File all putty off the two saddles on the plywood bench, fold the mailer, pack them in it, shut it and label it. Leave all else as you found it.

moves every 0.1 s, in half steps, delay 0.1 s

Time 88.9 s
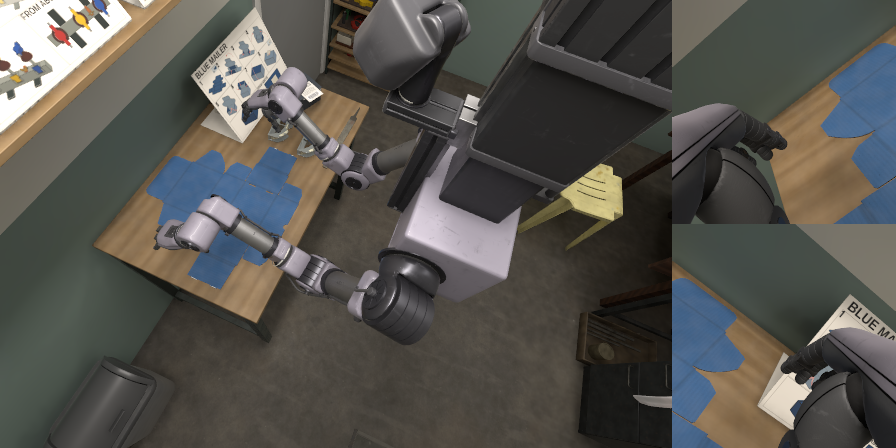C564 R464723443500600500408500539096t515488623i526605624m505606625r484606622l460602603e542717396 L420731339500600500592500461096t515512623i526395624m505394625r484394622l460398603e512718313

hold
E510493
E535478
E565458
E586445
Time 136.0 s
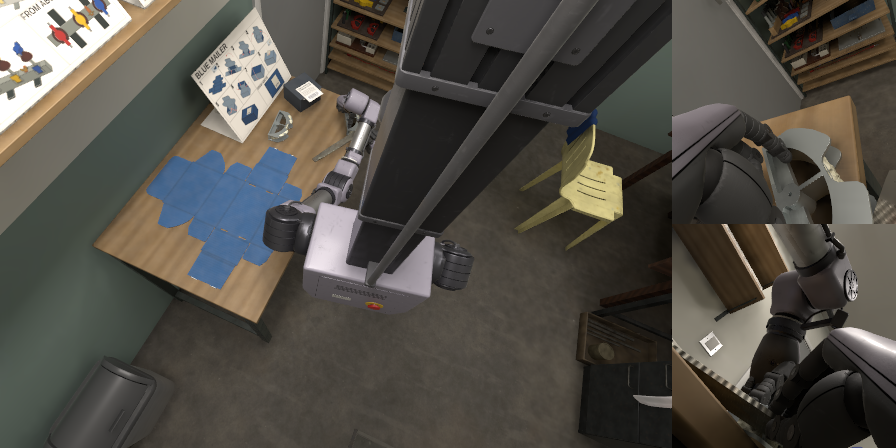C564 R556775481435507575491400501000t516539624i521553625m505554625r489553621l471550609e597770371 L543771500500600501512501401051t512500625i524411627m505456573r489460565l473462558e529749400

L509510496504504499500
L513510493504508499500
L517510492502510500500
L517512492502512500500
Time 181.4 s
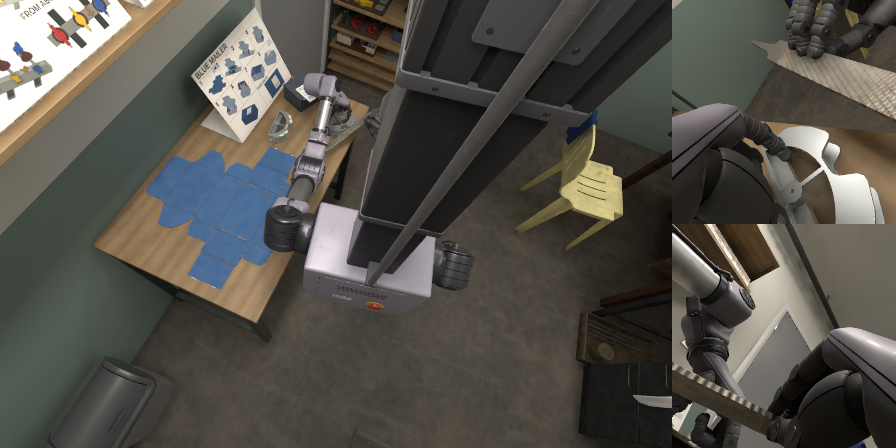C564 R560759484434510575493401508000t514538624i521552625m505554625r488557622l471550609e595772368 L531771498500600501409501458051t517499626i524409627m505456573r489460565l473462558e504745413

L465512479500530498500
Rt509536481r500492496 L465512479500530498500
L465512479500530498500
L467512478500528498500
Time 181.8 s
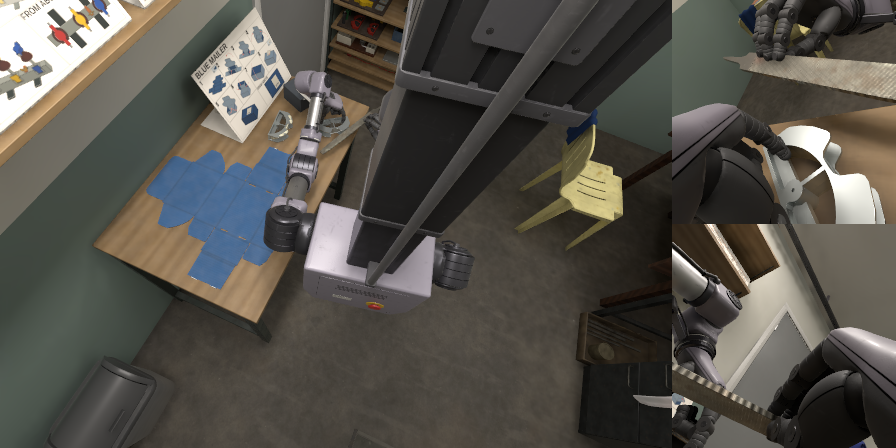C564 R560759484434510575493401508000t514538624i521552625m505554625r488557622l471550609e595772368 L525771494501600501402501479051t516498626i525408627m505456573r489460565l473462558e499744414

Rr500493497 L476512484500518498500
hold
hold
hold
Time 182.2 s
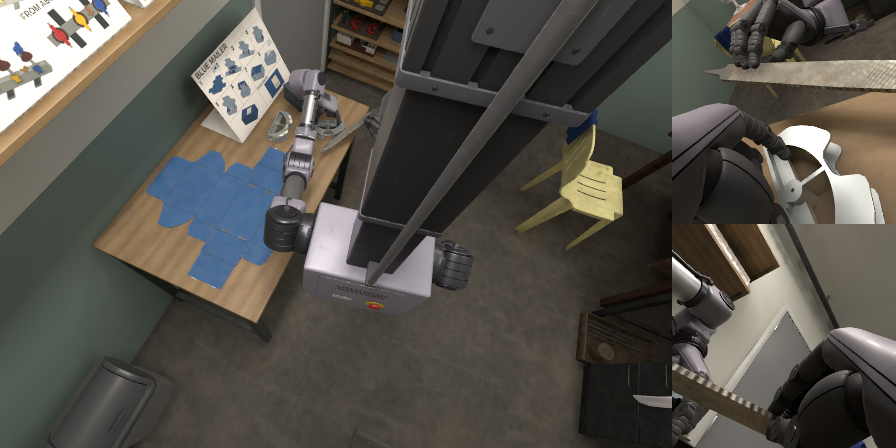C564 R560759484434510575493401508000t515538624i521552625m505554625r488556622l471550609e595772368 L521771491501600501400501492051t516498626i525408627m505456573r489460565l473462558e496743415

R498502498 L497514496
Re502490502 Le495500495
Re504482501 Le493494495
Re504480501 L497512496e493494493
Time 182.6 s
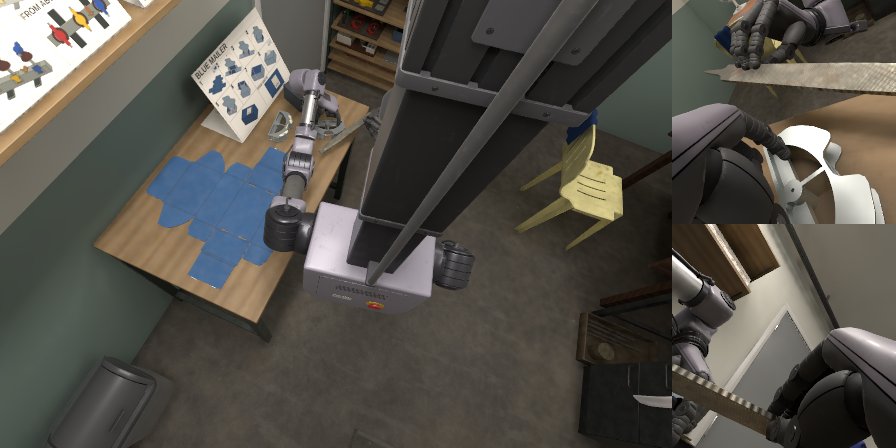C564 R560759484434510575493401508000t515538624i521552625m505554625r488556622l471550609e595771368 L521771491500600501400501492051t516498626i525408627m505456573r489460565l473462558e496743415

R500500498
hold
hold
hold
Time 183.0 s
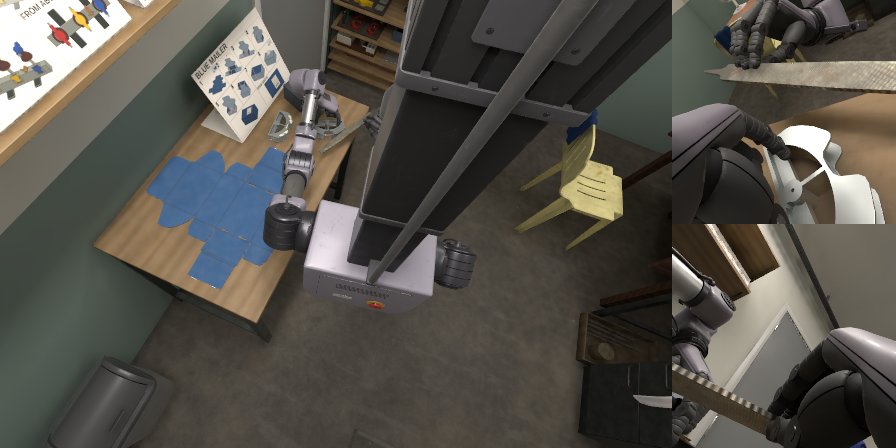C564 R560759484434510575493401508000t515538624i521552625m505554625r488557622l471550609e595769369 L521771491500600501400500492051t516499626i525408627m505456573r489460565l473462558e496741415

L480518484499496494500
L465522470497490495500
L455524460497488495500
Rt510536480m500487492r500493497 L455524458497488495500
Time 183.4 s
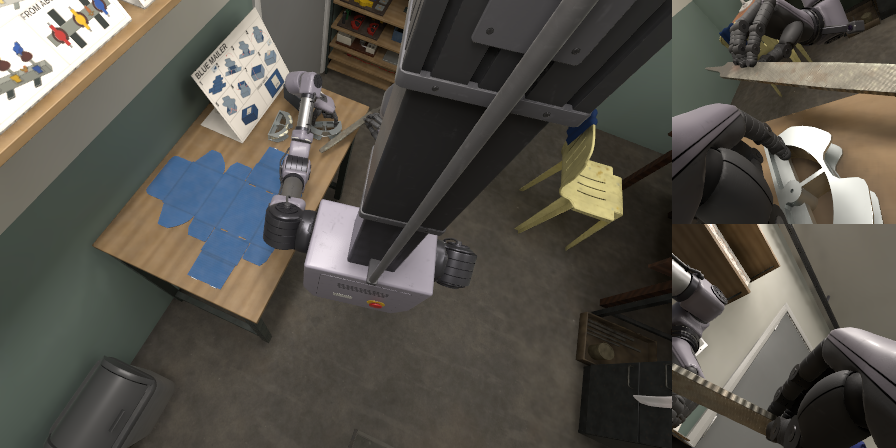C564 R560759485434510575493401507000t515538624i521552625m505554625r488556622l471550609e595769369 L517771489501600501401501487051t513498626i525408627m505456573r489460565l473462558e493745412

L457524458497488496500
L459524459497488496500
L459524457497488495500
L459524457497488495500
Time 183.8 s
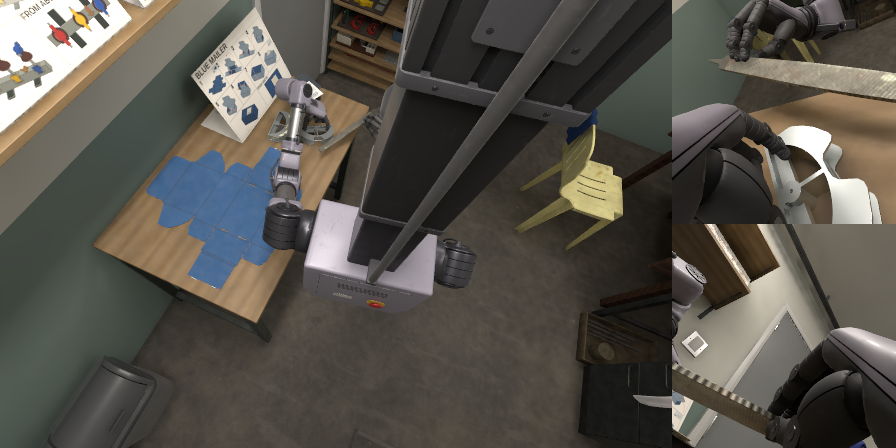C564 R560759485434510575493401507000t515538624i521552625m505554625r488556622l471550609e595769369 L509771482501600501402501479051t512498626i525408627m505456573r489460565l473462558e485754406

L459524457499488494500
L459524457499488494500
L459524457497488495500
L461524459497490495500
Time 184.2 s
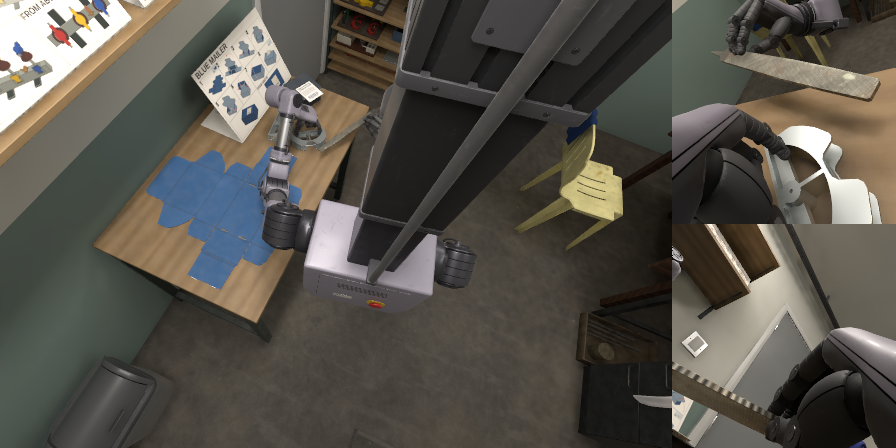C564 R560759485434510575493401507000t515538624i521552625m505554625r488556622l471550609e595769369 L500771475500600501404501471051t512498626i525408627m505456573r489460565l473462558e475760400

L474524471499494494500
L489524484
hold
hold
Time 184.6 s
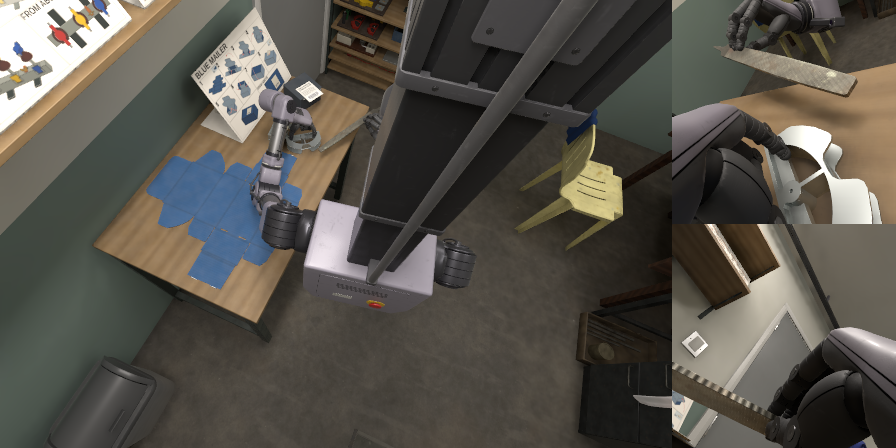C564 R560759485434510575493401507000t515538624i521552625m505554625r488556622l471550609e595769369 L496771471500600501405501467051t512498626i525408627m505456573r489460565l473462558e468762395

Lt503493499i499508499
Lt503479498i498521498m500500499r500500498l500500499
Lt504463494i497536494m500500497r500500497l500500498
Lt506453490i497542489
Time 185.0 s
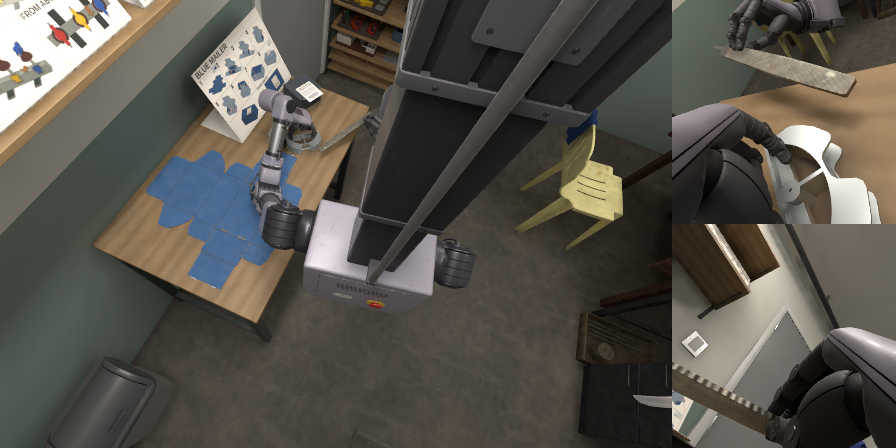C564 R559759485434510575493401508000t515538624i521552625m505554625r488556622l471550609e595769369 L496771471500600500406501467042t512495625i524419626m505456572r489459564l473462558e468762395

Lt505465494i499520495m500500497r500500497l500500498
Lt504476494i499519494m500500497r500500497l500500498
Lt501496500i499506499m500500497l500500498
L501514494t501501502i500501501m500500497r500499497l500500498
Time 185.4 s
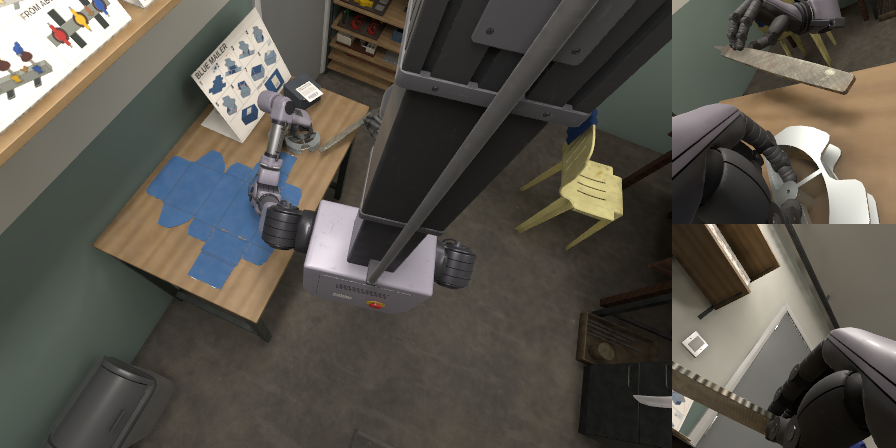C564 R559759484434510575493401508000t515538624i521552625m505554625r488556622l471550609e595769369 L496772471502600501406502467002t515465620i522439622m505456568r489459560l473462555e467762395

L503508495t500504503i500498502m500500497l500499498
L501494496t501506502i500497501m500500497r500499497l500499498
L501478496t501507502i500496501m500499499r500499499
L500464500t500516502i501489502m500499501r500500501
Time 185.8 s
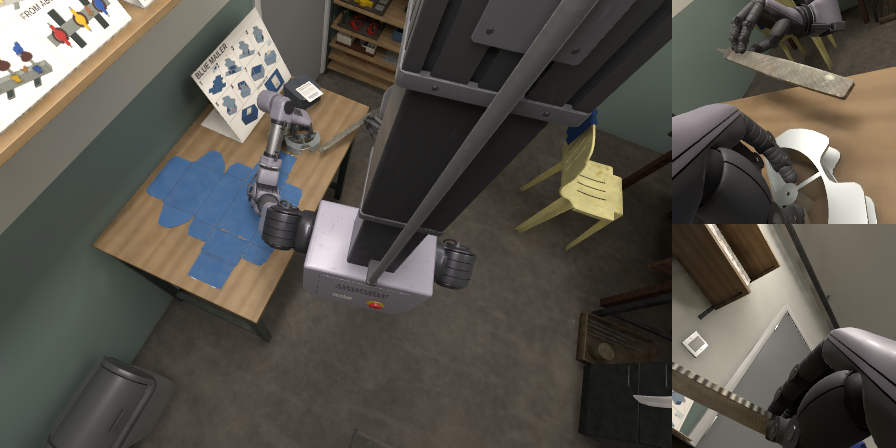C564 R560759484434511575493401508000t515538624i521552625m505554625r488556622l471550609e595769369 L496770470503600500406502467008t515470623i522436624m505456564r488458557l473461553e466762395

L498460502t500507501i501494501m500500510r500502509l500501507
L498474502t500507501i501494501
Lt500505500i501494500l500501505
Lt500509500i501491500m500500502l500500502
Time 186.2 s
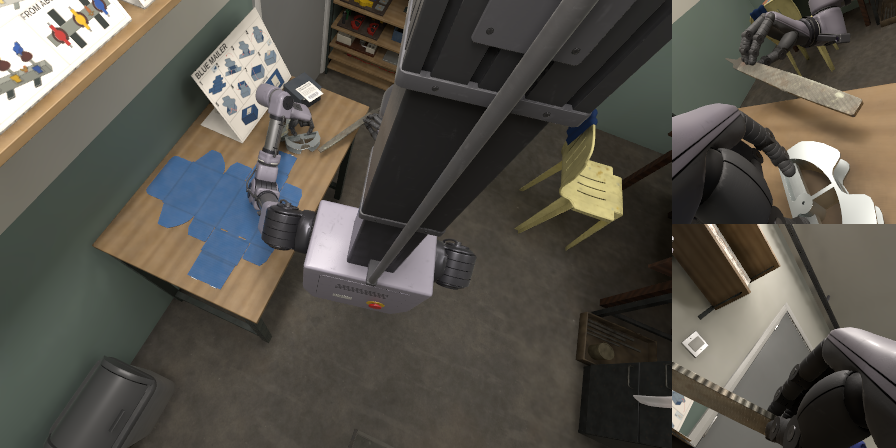C564 R560759484434510575493401508000t515538624i521552625m505554625r488556622l471550609e595769369 L496764470503600500406503467023t515480624i523427626m505456573r489460565l473462559e465759397

Lt500510500i501490500
Lt500511500i501489500
Lt500508500
Lt500505500
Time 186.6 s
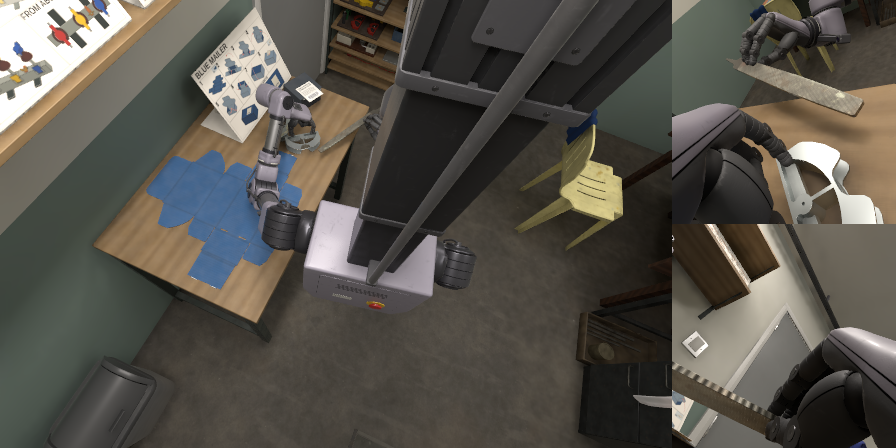C564 R560759484434510575493401508000t515538624i521552625m505554625r488556622l471550609e595769369 L496764470503600500406503467041t515492624i524414626m505456574r489460566l473462560e465759397

hold
L500500500500498500500
L489500508500486500500t500503500i500496500
L475500515500474500500t500503500
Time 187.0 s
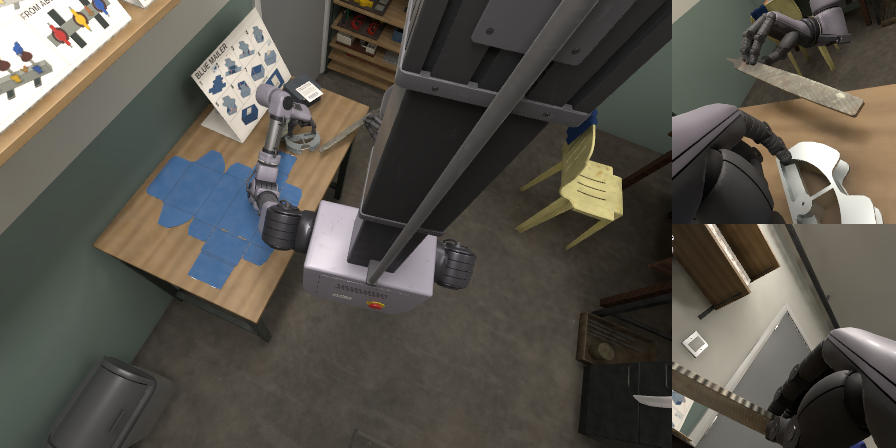C564 R560759484434511575493401508000t515538624i521552625m505554625r488556622l471550609e595769369 L496764470503600500406503465046t515496624i524412626m505456574r489460566l473462560e465759397

L467500519500468500500
L469500519500466500500
L469500519500464500500
L469498519500466500500
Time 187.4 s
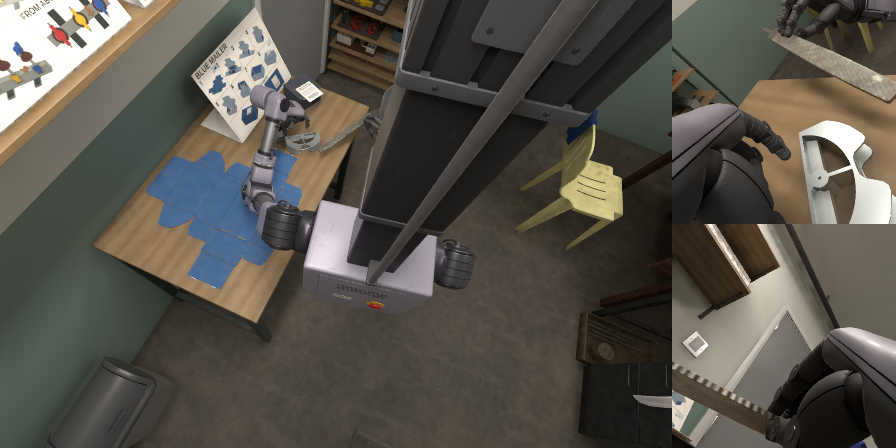C564 R560759484434511575493401508000t515538624i521552625m505554625r488556622l471550609e595769369 L489764474503600500418503443051t515498624i525408626m505456574r489460566l473462560e461759395

L469498519500466500500
Rt509536480i499483491m500487493r500494497 L469500519500464500500
L471500518500466500500
L471500516500466502500
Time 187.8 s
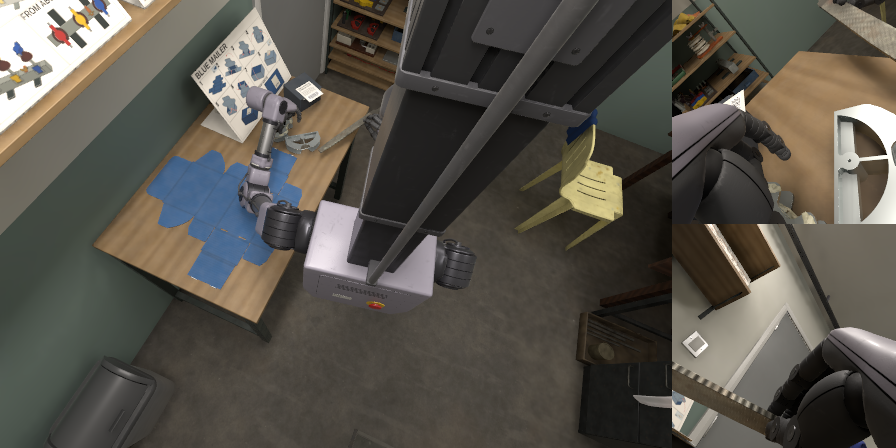C564 R560759484434511575493401508000t515538624i521552625m505554625r488556621l471550609e595769369 L482763478503600501436503423051t515498624i525408626m505456574r489460566l473462560e459760393

L469498519500466502500
L469498519500466500500
L469498519500466500500
L469500519500466502500
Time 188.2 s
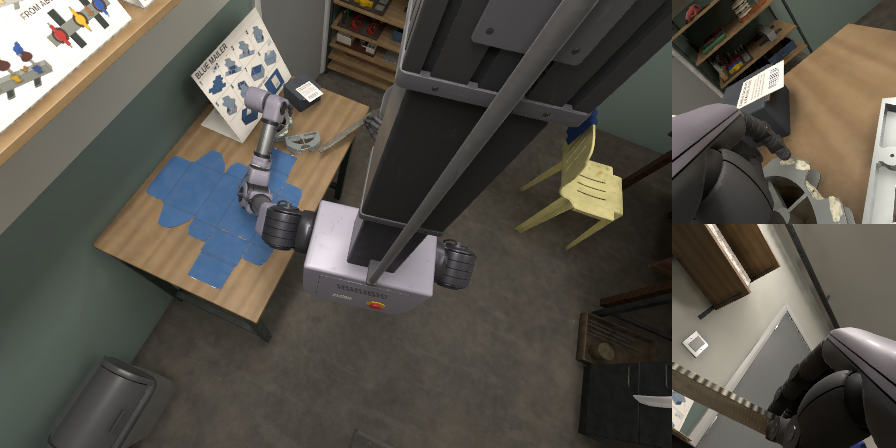C564 R560759484434511575493401508000t515538624i521552625m505554625r488556621l471550609e595769369 L475763482503600501458502409051t515498624i525408626m505456574r489460566l473462560e458760393

L471500518500466502500
L473500518500468500500
L482500512500480500500
hold
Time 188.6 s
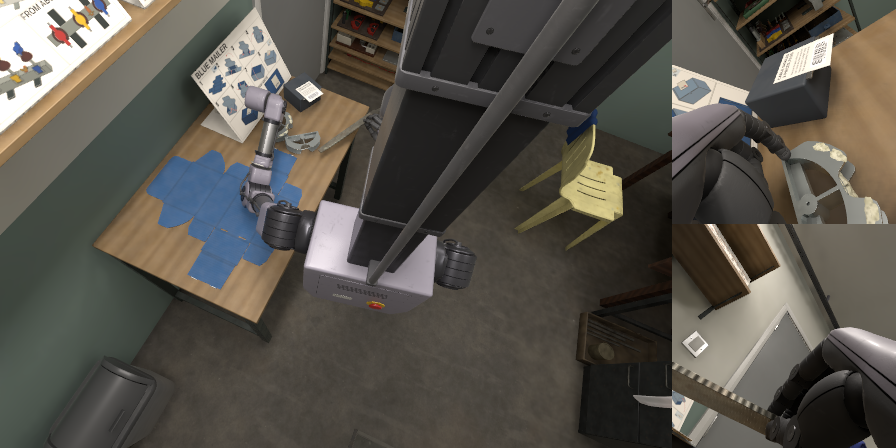C564 R560759484434511575493401508000t515538624i521552625m505554625r488556621l471550609e595769369 L469763486503600501481502402051t515498624i525408626m505456574r489460566l473462560e460760394

hold
hold
L498520500500502500500
L496536499
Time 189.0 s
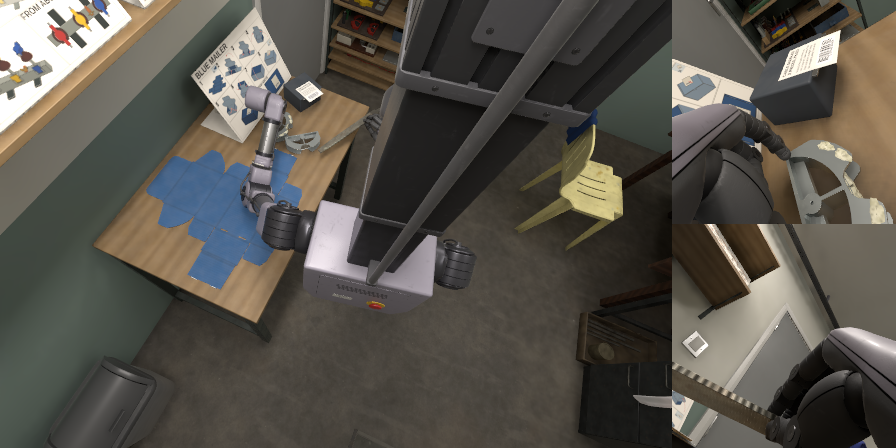C564 R560759484434511575493401508000t515538624i521552625m505554625r488556621l471550609e595769369 L469763486502600502482502402051t515498624i525408626m505456574r489460566l473462560e460760394

L498536498498502500500
L500530500
L500526502
L500522500
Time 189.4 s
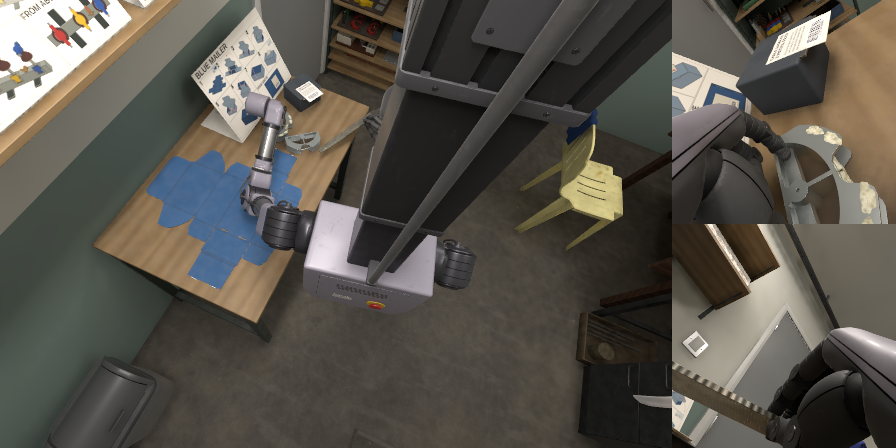C564 R560759484434511575493401508000t515538624i521552625m505554625r488556621l471550609e595769369 L468771486502600501481501402051t515499624i525408626m505456574r489460566l473462560e460762392

L500520498
hold
hold
Lt498496501
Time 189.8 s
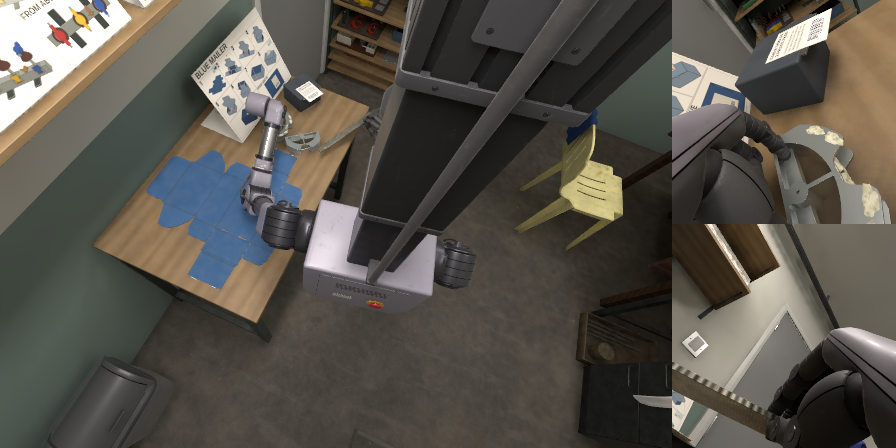C564 R559759484434510575493401508000t515538624i521552625m505554625r488556621l471550609e595769369 L468771487502600501481501402053t516501624i525408626m505456574r489460566l473462560e461762392

Lt498498501i500498500
L497520495t498502501i501494500
L495520497t498505500i501491499
L495520495t497506500i501490499
Lt497506499i501489499
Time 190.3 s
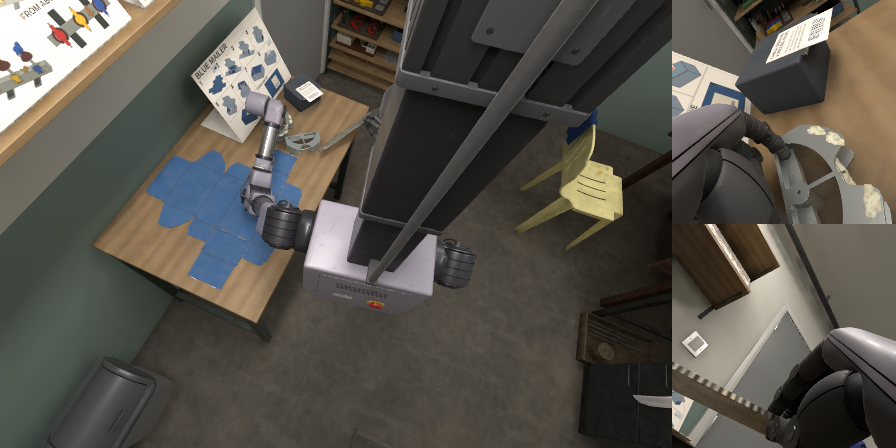C564 R560759485434510575493401508000t515538624i521552625m505554625r488556621l471550609e595769369 L468771487502600500481501402054t516502625i525408626m505456574r489460566l473462560e460762392

L499524494t496506498i501489498
Lt496507498i501489497
L501526494t498499500i500499499m500500499l500500499
Lt499485502i499512501m500500497r500500498l500500497
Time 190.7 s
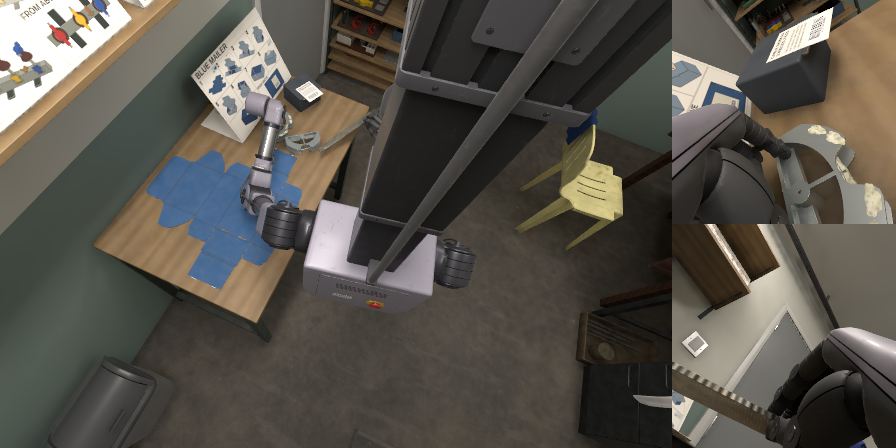C564 R560759485434510575493401508000t515538624i521552625m505554625r488556621l471550609e595769369 L468771487502600500481501402057t516503625i525406628m505456574r489460566l473462560e460762392

Lt500471501i498526499r500500497
Lt500460500i497534497m500500497
L498526492500502502500i498533496m500500497r500500497l500500498
L501530494501514506500t500471498i499520496m500500497r500500497l500500498
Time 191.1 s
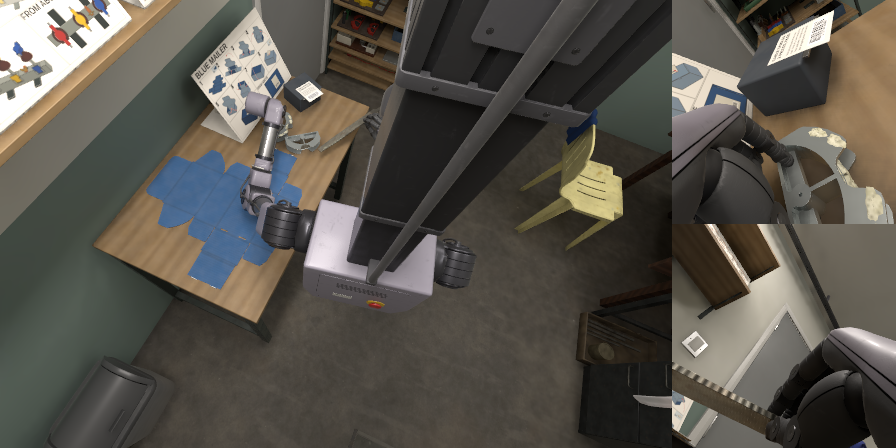C564 R559759485434510575493401508000t515538624i521552625m505554625r488556621l471550609e595769369 L468770487502600502481502402040t516494627i523421629m505456571r489460563l473462557e460762392

L504530501506526509500t499483498i501495500m500500497l500500498
L505530505508530511500t498475493i500501496m500500497r500500497l500500498
L505530505511530512500t496486497i501490500m500500497l500499498
L503528505513530512500t494499497i502480500m500500506r500500506l500500505
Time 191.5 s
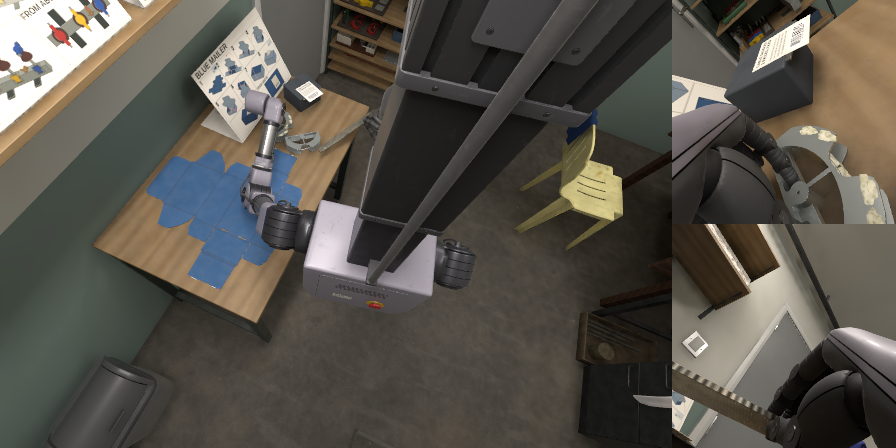C564 R559759484434510575493401508000t515538624i521552625m505554625r488556621l471550609e595769369 L469770487496600501467500406030t521491626i522436625m505456567r489460560l473462555e461761393

L505528505514532509500t493506498i502475502m500501507l500501505
L501528504511520504500t492510498i502481500m500500506l500501505
L498526498508508500500t491513500i502483500m500500503
L497526496t490518500i502477499
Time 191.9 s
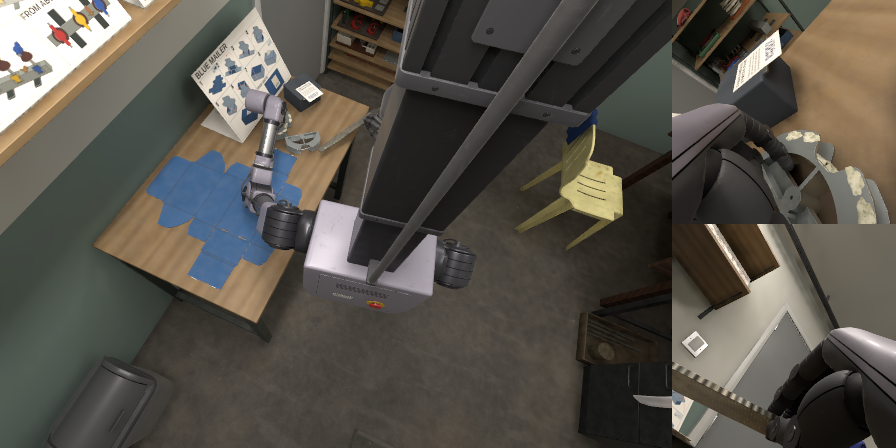C564 R560759484434510575493401508000t515538624i521552625m505554625r488556621l471550609e595769369 L469771489490599507450501414038t520492623i523421626m505457573r489460565l473463559e461761394

Lt489522499i502472498
Lt489525496i503471496
Lt490524494i503472494
Ri499484492m500486492r500495498 Lt494518493i502475492
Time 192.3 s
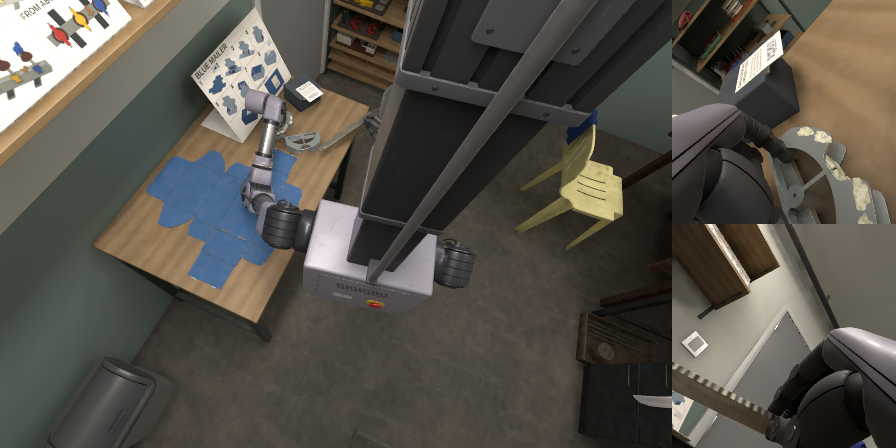C564 R559759485434510575493401508000t515538624i521552625m505554625r488556621l471550609e595769369 L469771489490599509450503414054t513502625i524409628m505457574r489460566l473463560e461761393

L502502498500500500500t495520493i503475491
Lt495520493i503473491
L502502500t497524492i503474491
Lt498523492i502477491
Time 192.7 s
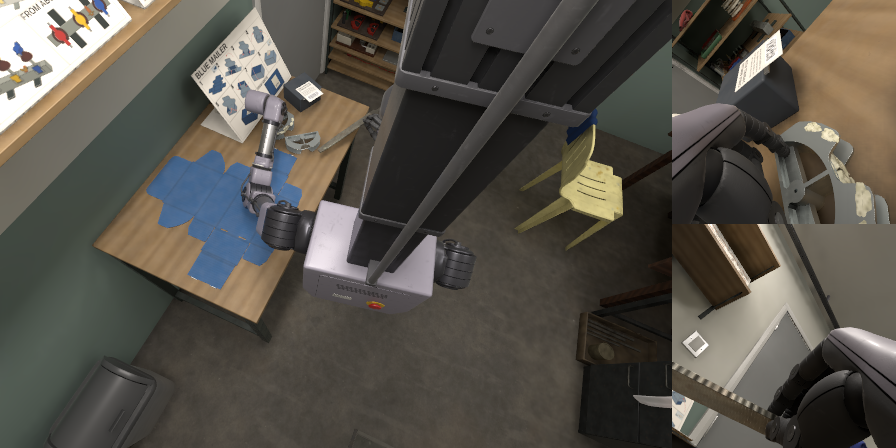C564 R560759484434511575493401508000t515538624i521552625m505554625r488556621l471550609e595769369 L469771488490599508450502413056t511501626i525403626m505457574r489460566l473463560e461761394

Lt499524492
Lt500525491i503476490
L502506502505510503500t501526491
L505510503510524508500t501527490i503475489
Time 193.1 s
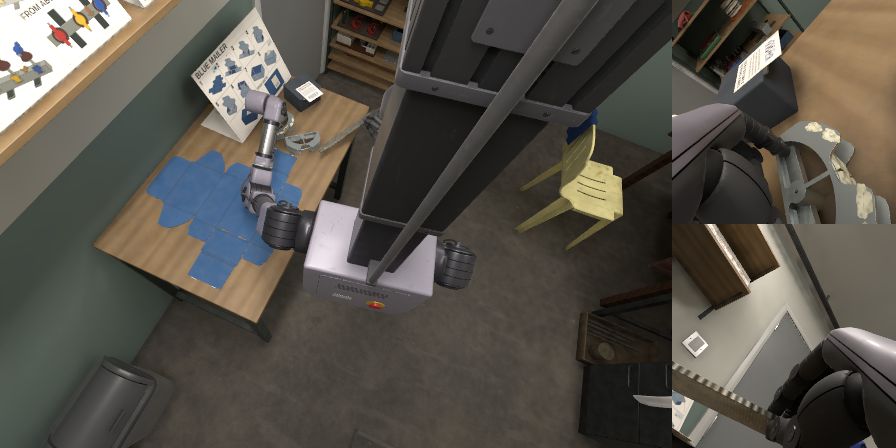C564 R560759484434510575493401508000t515538624i521552625m505554625r488556621l471550609e595769369 L469771488489599508450502414056t512501625i525403627m505457574r489460566l473463560e461761394

L507512503512530510500t500527490
L507512503512532510500i503476489
L508512500512532508500i502477490
L508512500511532506500t496527489i502478490
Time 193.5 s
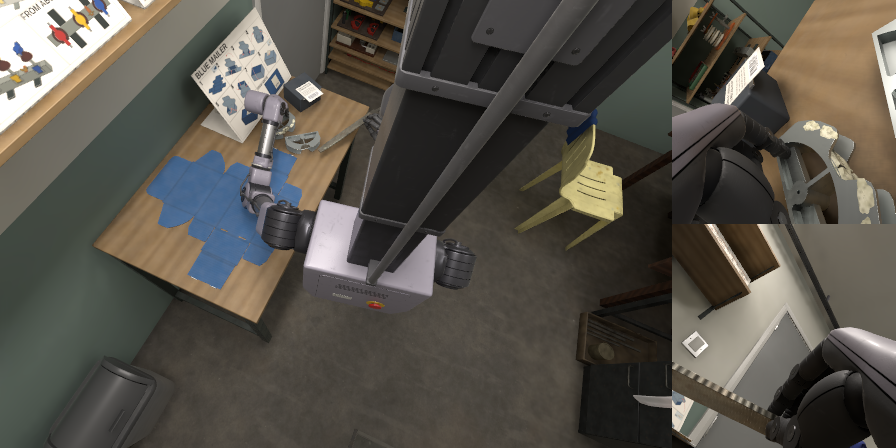C564 R559759484434510575493401508000t515538624i521552625m505554625r488556621l471550609e595769369 L470770490485597518433503425057t517504625i525406628m505457574r489460566l473463560e460760393

L506512501511532506500i502479490
L506512499511532506500t496524490i502480491
L505512497513530505500t496522491i503477493
L505512497513530505500t496521492i503474494
